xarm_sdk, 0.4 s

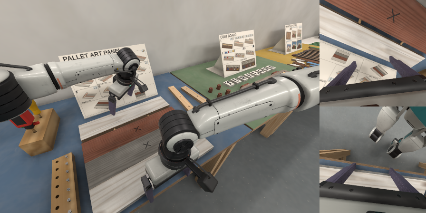R 307 -32 14, 0 0 -100, -52 85 0, 128. L 643 184 74, 30 32 -90, -89 43 -14, 128. Base. Head 0 40. Camera 155 0 458, 77 0 -64, 0 -100 0
right.set_servo_cartesian([307.0, -31.5, 13.8, 179.8, 0.2, -148.6])
right.set_gripper_position(848)
left.set_servo_cartesian([642.9, 183.9, 74.0, -171.0, 24.3, -112.2])
left.set_gripper_position(848)
base.move(0.0, 0.0, 0.0)
head.move(-0.1, 40.0)

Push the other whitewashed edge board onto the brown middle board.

right.set_servo_cartesian([307.0, -31.6, 13.7, 179.8, 0.2, -148.6])
left.set_servo_cartesian([647.7, 185.5, 69.1, -172.8, 25.1, -118.5])
left.set_gripper_position(850)
